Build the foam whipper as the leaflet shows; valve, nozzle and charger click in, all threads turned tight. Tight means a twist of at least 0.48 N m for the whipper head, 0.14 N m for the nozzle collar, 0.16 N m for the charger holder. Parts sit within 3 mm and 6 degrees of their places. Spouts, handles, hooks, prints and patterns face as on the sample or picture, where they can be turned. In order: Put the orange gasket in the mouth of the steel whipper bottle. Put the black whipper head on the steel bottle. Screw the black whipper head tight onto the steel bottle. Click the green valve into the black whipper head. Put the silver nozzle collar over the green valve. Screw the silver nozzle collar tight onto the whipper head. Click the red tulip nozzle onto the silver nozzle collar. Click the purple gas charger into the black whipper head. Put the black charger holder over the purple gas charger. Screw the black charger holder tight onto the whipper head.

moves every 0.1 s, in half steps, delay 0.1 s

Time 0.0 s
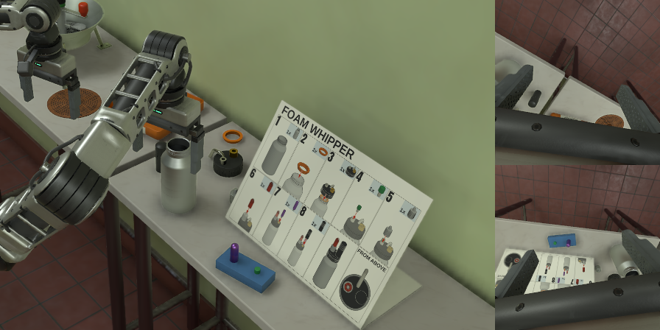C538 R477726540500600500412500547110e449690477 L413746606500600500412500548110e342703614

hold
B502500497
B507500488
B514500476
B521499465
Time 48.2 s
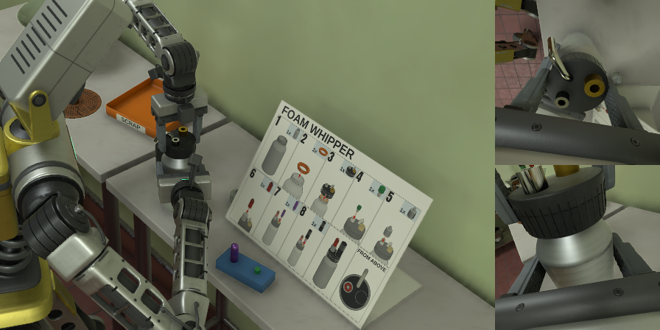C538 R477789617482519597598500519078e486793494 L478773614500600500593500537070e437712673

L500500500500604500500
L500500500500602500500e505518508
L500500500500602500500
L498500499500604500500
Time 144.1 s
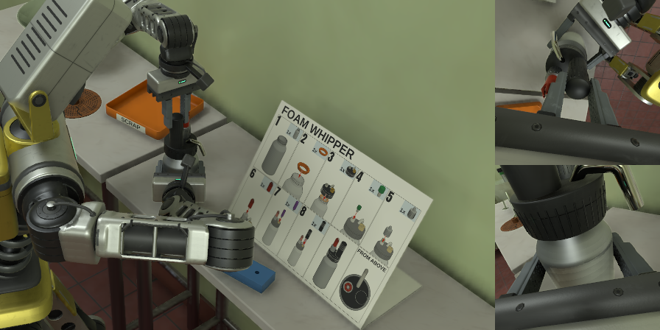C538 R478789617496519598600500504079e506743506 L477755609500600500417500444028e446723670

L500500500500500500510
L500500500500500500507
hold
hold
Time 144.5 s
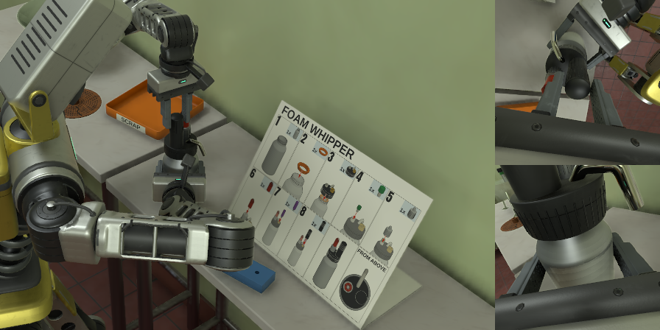C538 R478789617496519598600500504079e506742506 L477755609500600500417500444035e446723670

L500500500501492498500
L500500500501454498500
L498500499500416500500
L498500499500398500500e487472499
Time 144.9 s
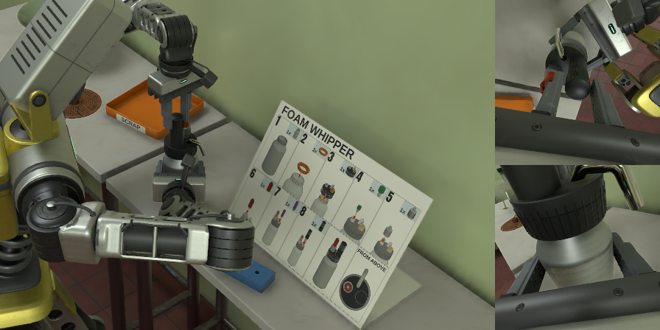C538 R478789617496519598600500504079e506742506 L477755609500600500432500426035e446722670

L500500500500394500500
L500498500500394500500
L500500500500396500500e487476499
L500500500500396500500
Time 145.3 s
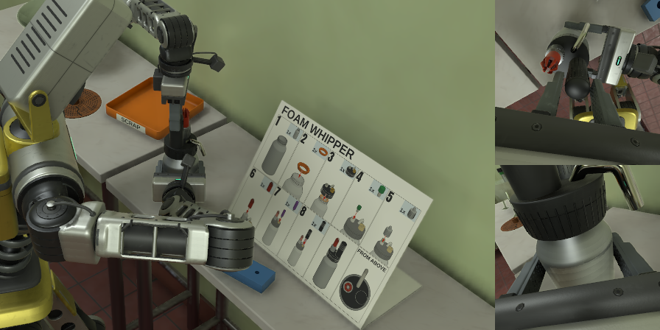C538 R478789617496519598600500504079e506742506 L477755609500600500515500401035e442715670

L500500500500394500500e483472497
L500500500500394500500
L500498500501394498500
L500500500500396500500e484474495
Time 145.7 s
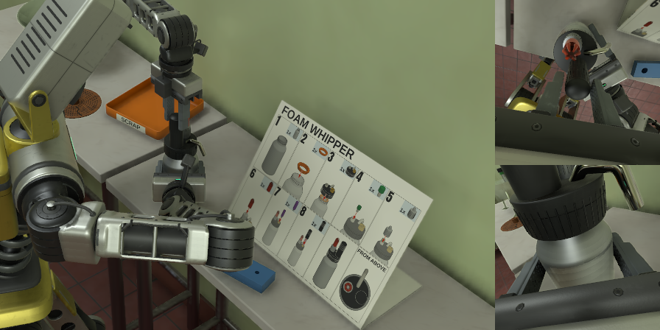C538 R478789617496519598600500504079e506742506 L477755609500600500576500435035e440711670

L500500500500396500500
L501500498500394500500e484472493
L501500498500394500500
L500500500500394500500e483472490
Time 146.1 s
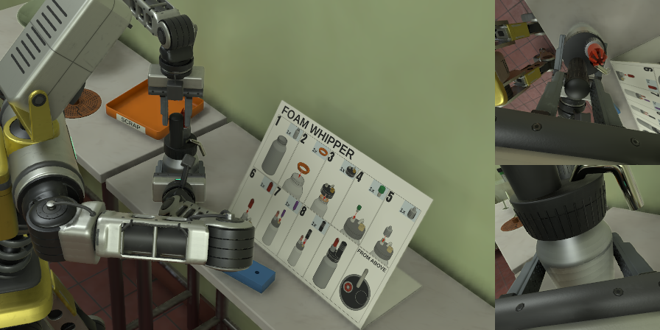C538 R478789617496519598600500504079e506742506 L477755609500600500600500509035e437705668

L499500502501396498500
L498498499501396498500
L500500500500394500500e480472486
L500500500500394500500
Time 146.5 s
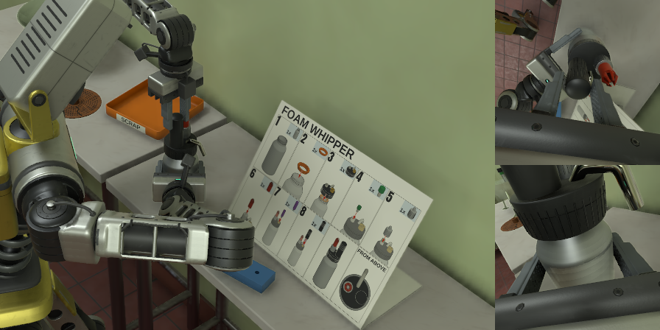C538 R478789617496519598600500504079e506742506 L477755609500600501563499578035e433699666

L500500500498396499500e478470482
L500500500498396499500
L500500500500402500500
L500500500500438500500e489480484
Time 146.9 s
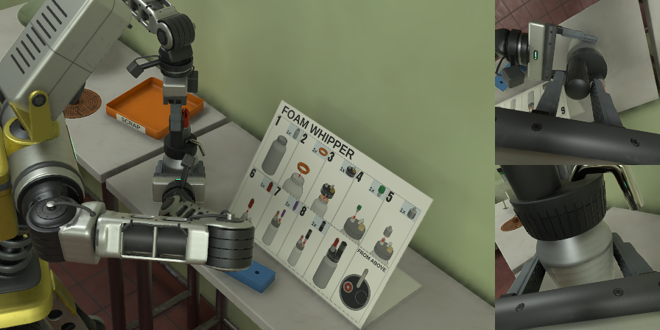C538 R478789617496519598600500504079e506742506 L477755609500600500488500599035e428693662

hold
L500500500500498500500
L500500500500500500486
hold
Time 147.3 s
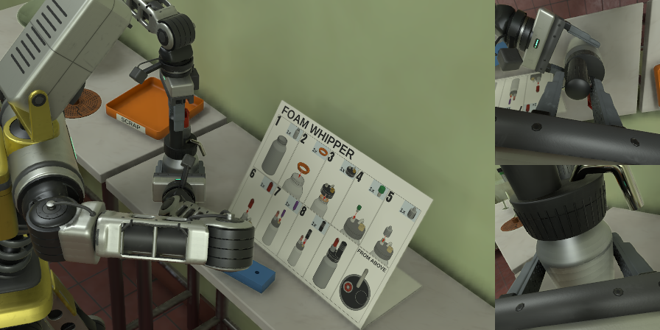C538 R478789617496519598600500504079e506743506 L477755609500600500470500596035e427690660

hold
hold
L500498500500508500492
L500500500500546500500
L498500499500588500500
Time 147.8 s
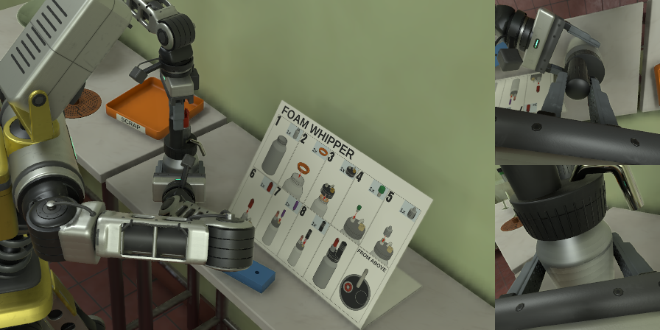C538 R478789617496519598600500504079e506742506 L477755609500600500472500596028e427691660

L500500500500604500500e519528518
L500500500500606500500
L500500500500608500500e519528516
L500500500500608500500
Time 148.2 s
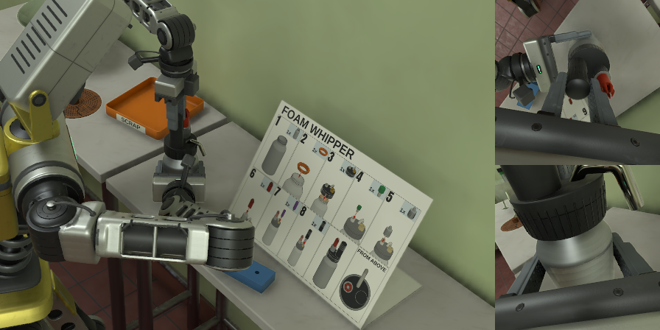C538 R478789617496519598600500504079e506742506 L477755609500600500543500590028e431697665

L500500500500608500500
L500500500500608500500e517526510
L500500500500608500500
L500500500500608500500
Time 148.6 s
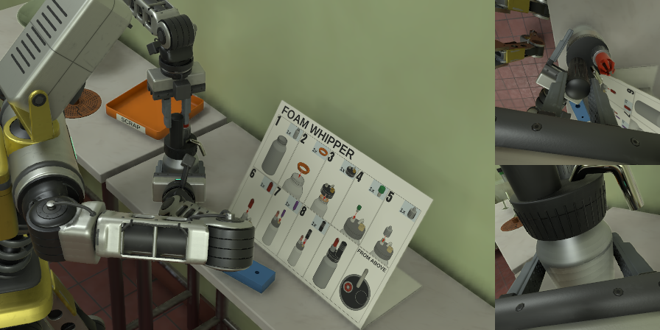C538 R478789617496519598600500504079e506742506 L477755609500600500598500519028e436705668

L500500500500608500500e515524506
L500500500500608500500
L500500500500608500500
L500500500500608500500e514524504
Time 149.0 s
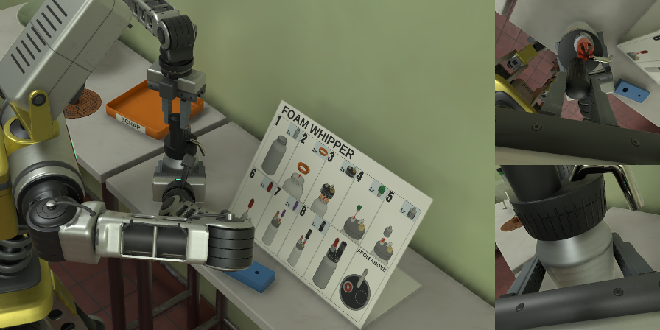C538 R478789617496519598600500504079e506742506 L477755609500600500581500441028e440711670

L500500500500608500500
L500500500500608500500
L500500500500608500500e513522501
L500500500500604500500
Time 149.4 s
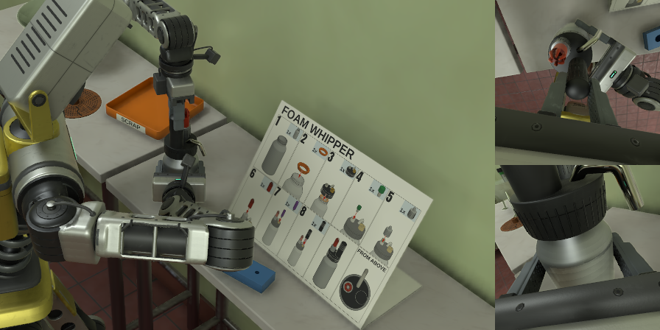C538 R478789617496519598600500504079e506742506 L477755609500600500522500403028e443716670

L498500499500586500500
L498500499500570500500
L498500499500552500500e503506499
L498500499500536500500
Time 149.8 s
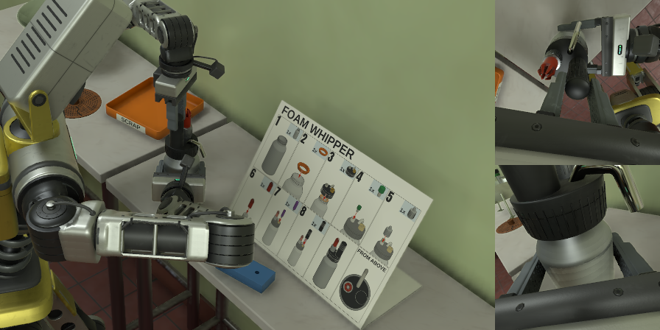C538 R479789617499519598600500501079e506742507 L477755609500600500462500407029e445720671

L500500500500522500500
hold
hold
L500500500500504500510
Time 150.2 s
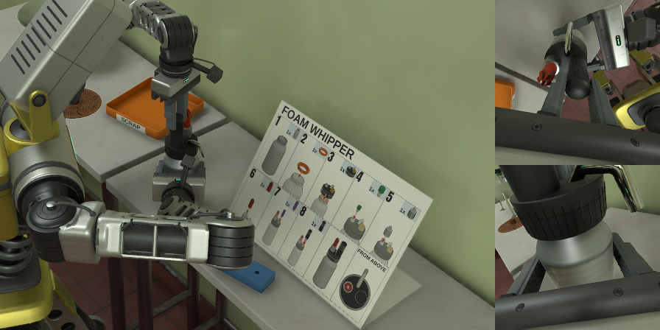C538 R479789617498519598600500502079e506742506 L477755609500600500448500414028e445720670

L500500500500504500507
hold
hold
R500500500500500500527 L500496500
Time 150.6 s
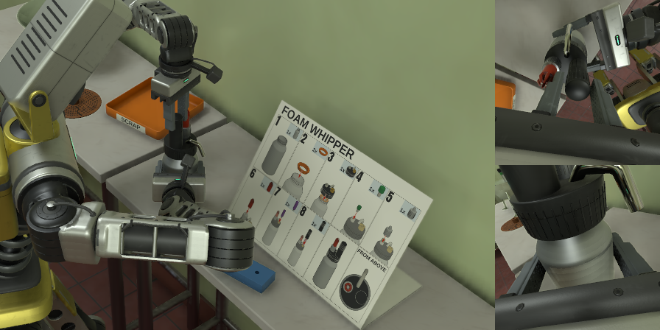C538 R478789617496519598600500504079e506743506 L477755609500600500447500415035e445720670

L500486500
L500474500
L498462499e491470492
L497456501500500500540e484458493
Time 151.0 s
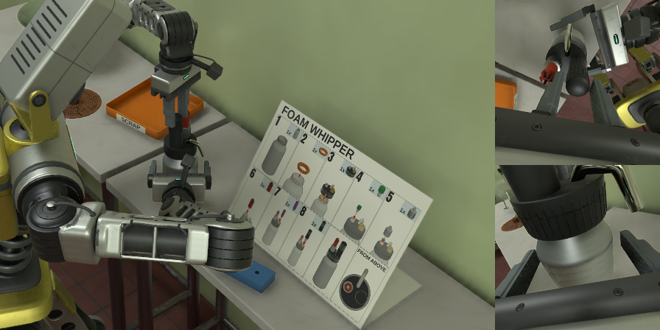C538 R478789617496519598600500504106e506743506 L477752609500600500447500415035e445719670

L487462506500500500540e479468499
R502500497 L474472517500500500540
R502496480 L454482531500500500512
R501492463 L438488538
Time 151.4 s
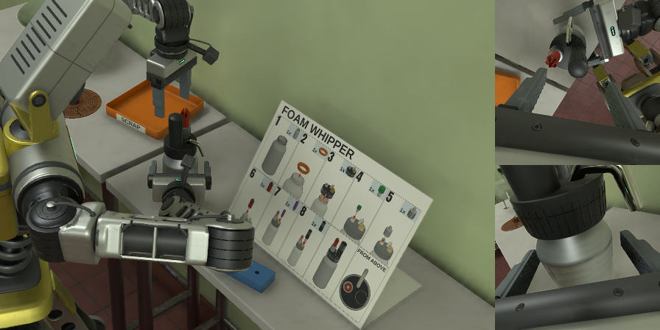C538 R478789617496519598600500504106e506743505 L474744611500600500447500415077e440712670

R500490444 L438494538
R503488437 L449496530
R503490453e483496443 L472498516
R502494473e489494472 L492500505
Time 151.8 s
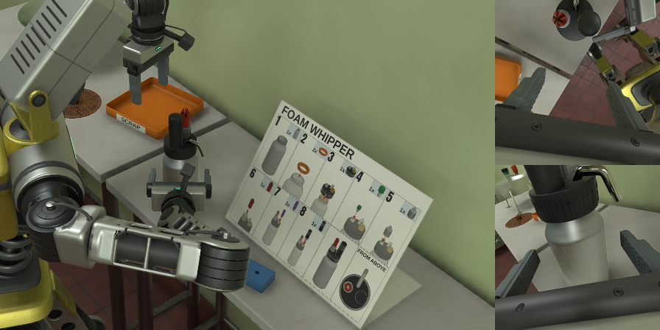C538 R479786604496519598600500504106e502742489 L460742619500600500447500415080e430714679

R501498482e492498479
R500498484e492502479
hold
hold
